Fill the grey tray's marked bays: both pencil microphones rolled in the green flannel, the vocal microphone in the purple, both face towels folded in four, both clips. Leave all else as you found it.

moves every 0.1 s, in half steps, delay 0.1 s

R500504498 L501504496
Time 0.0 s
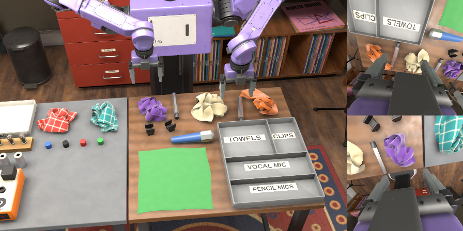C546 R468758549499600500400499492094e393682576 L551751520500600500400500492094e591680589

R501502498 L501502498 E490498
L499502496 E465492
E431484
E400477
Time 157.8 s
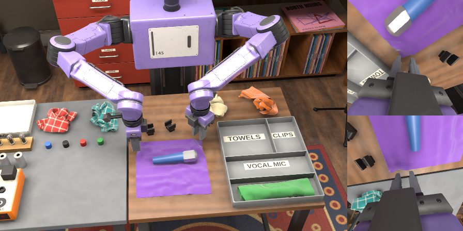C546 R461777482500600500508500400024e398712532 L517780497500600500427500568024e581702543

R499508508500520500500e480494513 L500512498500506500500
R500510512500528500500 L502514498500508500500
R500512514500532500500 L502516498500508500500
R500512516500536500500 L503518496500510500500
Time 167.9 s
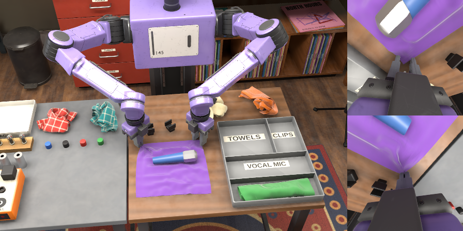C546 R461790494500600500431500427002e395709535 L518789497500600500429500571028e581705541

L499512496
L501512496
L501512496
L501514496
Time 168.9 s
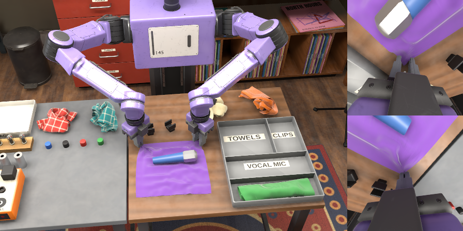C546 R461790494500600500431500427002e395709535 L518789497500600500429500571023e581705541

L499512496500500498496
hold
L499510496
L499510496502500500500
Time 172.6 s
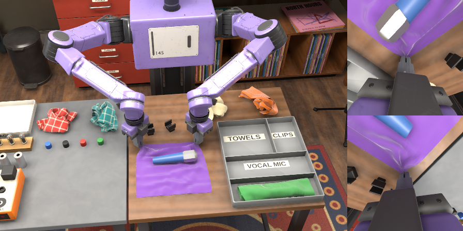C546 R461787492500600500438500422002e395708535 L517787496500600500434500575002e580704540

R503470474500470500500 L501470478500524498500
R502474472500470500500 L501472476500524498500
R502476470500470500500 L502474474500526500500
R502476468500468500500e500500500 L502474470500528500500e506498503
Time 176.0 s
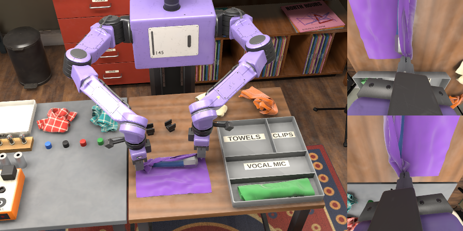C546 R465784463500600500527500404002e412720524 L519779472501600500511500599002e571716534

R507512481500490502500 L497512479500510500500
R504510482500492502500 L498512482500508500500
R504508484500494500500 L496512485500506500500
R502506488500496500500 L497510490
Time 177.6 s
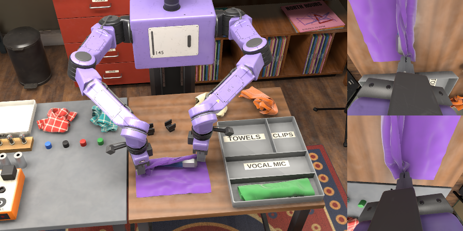C546 R466786460500600500534500406002e415722523 L518780469500600500517500599002e569718533

hold
hold
hold
hold
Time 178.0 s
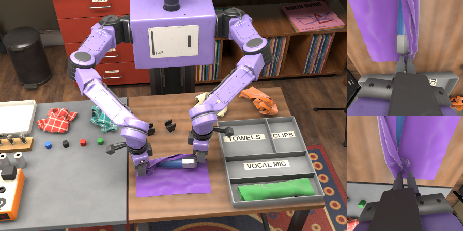C546 R466786460500600500534500406016e415722523 L519780469500600500517500599016e569718533

R501504494
hold
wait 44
R496490487498506500503 L502494484498494500503
R493474481496514499505 L505486475496488501504
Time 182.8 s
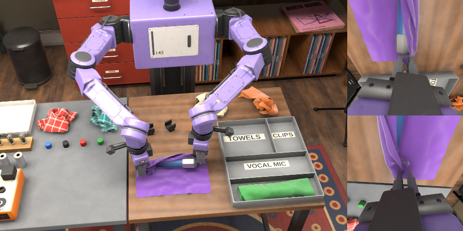C546 R466786460500600500534500406016e415722523 L519780469500600500517500599016e569718533

R492464473492522497500 L509480465494480501500
R494464471490528497500 L509480463492474501500
R498472471490532497500 L507484463492470503500
R500478472491534495503 L505490466490468503503
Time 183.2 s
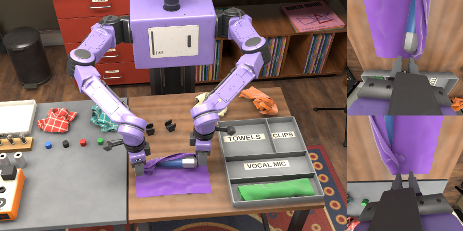C546 R464780457501600496524496403021e415719523 L520777465500600497508503600020e567717533

R501486476493536493500 L502494468491464505500
R503488476493540493500 L500496470491460505500
R503490476493542493500e483482510 L500496472491458507500
R503490476491544493500e481482509 L500498472489456507503e515480508
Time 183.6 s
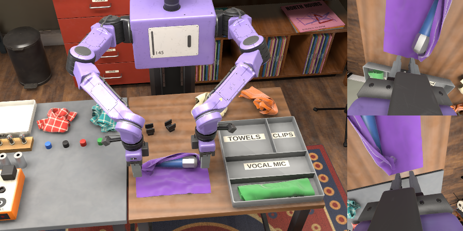C546 R464777453503600491503491400024e415717524 L521775460499600491487509599023e566715533

R503492478491544493500 L502498474489456507500e517478508
R503492478491546493503 L502498474489454507500e515480508
R503494480491546491500 L502498474489454507500
R503494480491546491504 L502500474489452507500
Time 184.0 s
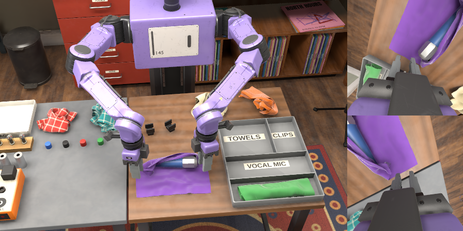C546 R465775450504599486480487403024e415715524 L521775457498599485465513593026e566714533

R501496480491546491500 L501500476489454507500
R501498480491544493500 L501500478491456507500
R500500482491542493500 L503500478491458507500
R502500482493540493500 L503502478491458507500
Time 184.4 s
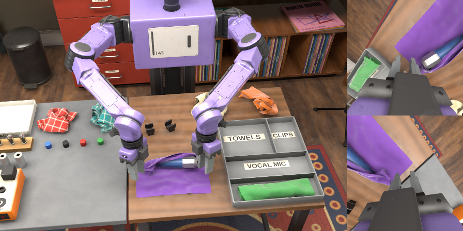C546 R465774448504598479454483413028e415713525 L521774454499598479440517578026e565713534

R502502482493540491500 L503504478491460507500
R502504482495540489500e487484508 L501504480493460509500
R502508484496540487500e483488508 L499506480492460511500e511484506
R502510484496540485500 L499508480492460513500
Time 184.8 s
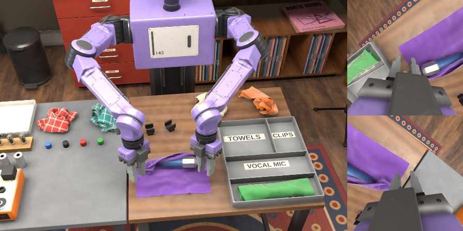C546 R465773445503597474433482428028e416712525 L521774451501596474422517561026e564711534

R504512482494540485500 L499512480492460513500
R504514482494542485500 L501514480492458513500
R504516482496542485500 L499516480492458513500
R504516484496540485500 L501516480492460513500
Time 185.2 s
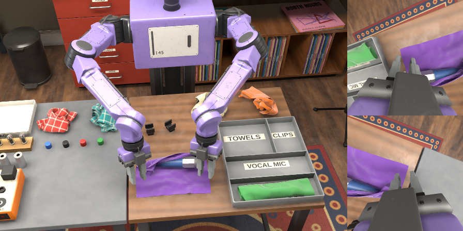C546 R465774443504595470417487446028e416712525 L521775449501595470409513540026e563711534

R502516484496538487500 L501516480494462513500
R504516484496536487500 L500516482494464511500
R504516486495534489500e489488507 L498516484494466511500
R504516486495530489500 L498516484495470509500
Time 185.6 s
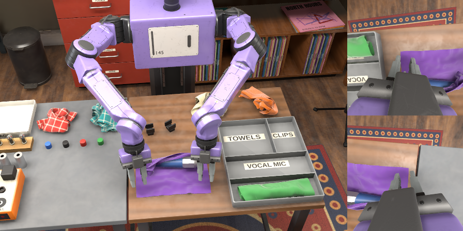C546 R466777441504594466405494470028e417711525 L522777446501594466401506514026e562712534

R504516488497526492500 L500514486495474509500
R502514488497522492500 L500514486495478507500
R501510490499516494500 L499510490497484506500
R501508492499512496500 L499508492497488504500
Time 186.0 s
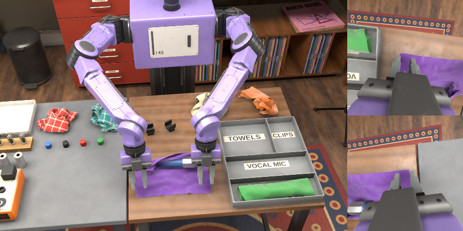C546 R466779440504593464401498485028e418712524 L522779444502593463400502499026e560712533

hold
hold
hold
hold
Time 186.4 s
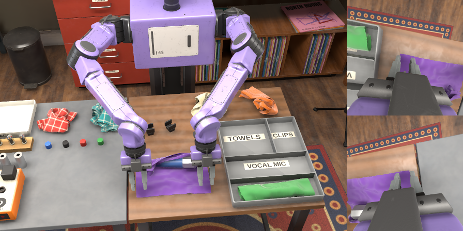C546 R466780439504593462400501492028e418712524 L522780444503592462400499492026e560712533

L499502496502504498500
L498500498502506498500
L496496501505512497500
L495492505505516495500
L492490511509524493500e519480509
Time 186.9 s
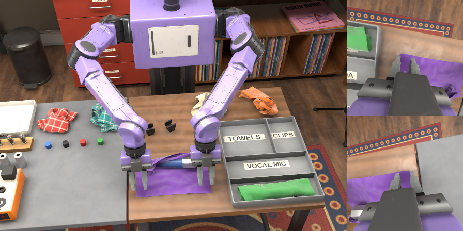C546 R466780439504593462400501491028e418712524 L521780444502593463400500495026e560712533

L492488515509528493500e523480507
L491486519511532491500
L491486521512536489500
L491484523514538490500
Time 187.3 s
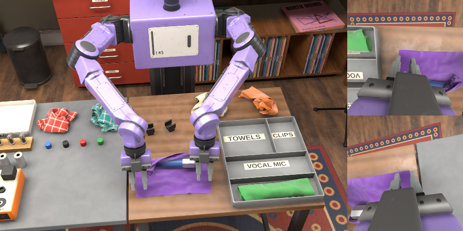C546 R466780439504593463400501491028e418712524 L520777447501594467401505510026e562711534

L489486525514540490500
L489486525516542488500
L490488527516542488497
L491490525516540488500
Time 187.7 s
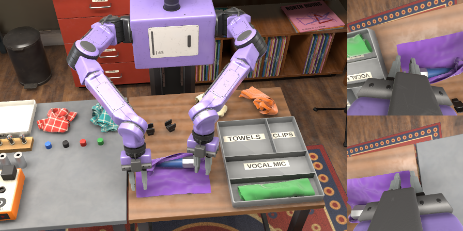C546 R466780439504593462400501491028e418712524 L519774452500597474406509533026e562710534

L491492525514540490500
L491496525511540491500e519486507
L491498525511540493500
L491500525511540495500
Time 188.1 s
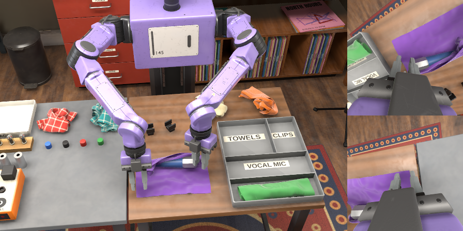C546 R466780439504593463400501491028e418712524 L517772457501598482418511556023e562709534

L491500525510542497500
L490500527510544497497
L492500527510546497500
L492500527511546495500
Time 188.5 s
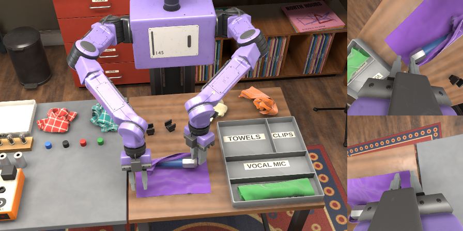C546 R466780439504593463400501491028e418712524 L516772462500599487432510572023e564710534

L492502529510546497500
L490502531510546497500e524494505
L490502531510544497497
L490502531510540497500
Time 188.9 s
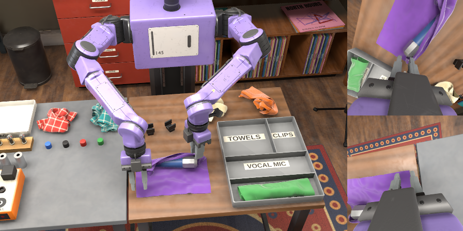C546 R466780439504593462400501491028e418712524 L514771468499600492454506589020e566710535

L490502529508536497500
L488502531506530497500
L486504532504526499497
L481514536504522499500
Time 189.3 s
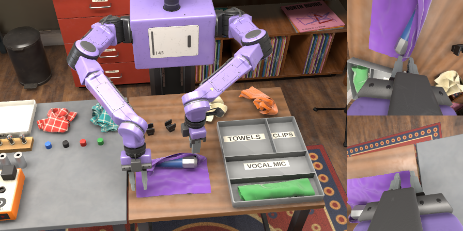C546 R466780439504593463400501491028e418712524 L512771474500600498478502598017e568710535

L477524535502518500500
L475530533502514500500
L478528525500510500500e516498504
L486520514
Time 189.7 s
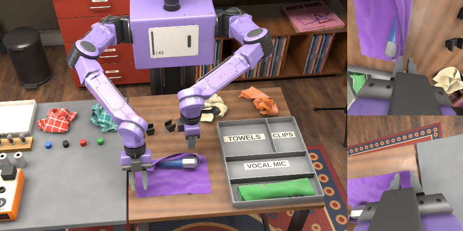C546 R466780439504593462400501491028e418712524 L509774481500600499490501599014e569710535

L493512505
hold
hold
hold
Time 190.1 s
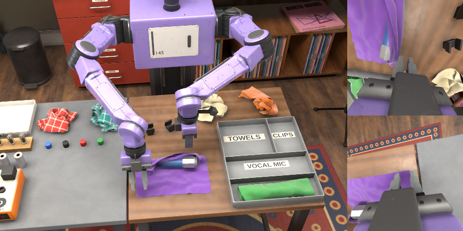C546 R466780439504593463400501491028e418712524 L507776483500600499492501600014e570711535

L498508498502504500497
L498514498502506500500
L496522497502512500497
L497528495502514500500
L495532495502516500497
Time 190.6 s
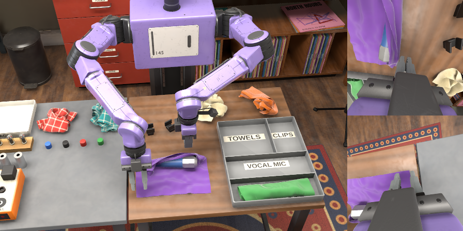C546 R466780439504593462400500491028e418712524 L507777483500600500494500600007e570712535

L497532495500516500500
L497528494500512500500
L499522490
L501518480
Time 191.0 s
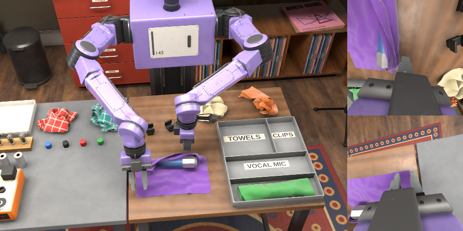C546 R466780439504593462400501491028e418712524 L507782483500600501504499600000e569715534

L502514472
L502504474
L501494480
L500482486
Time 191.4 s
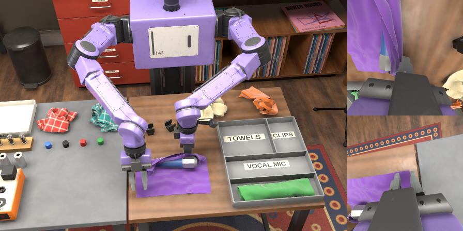C546 R466780439504593462400500491028e418712524 L507784480500600501505499600000e567717533

L500474488
L500472484
L500474482e505486505
L501482478
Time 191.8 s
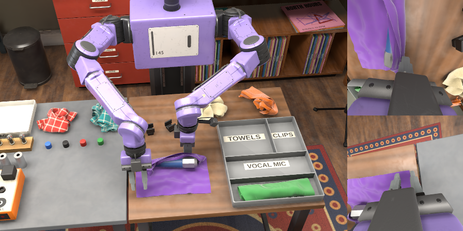C546 R466780439504593462400500491028e418712524 L507780478500600500505500600000e566715533

L501490476
L502498472
L502502468500502500500
L503502466
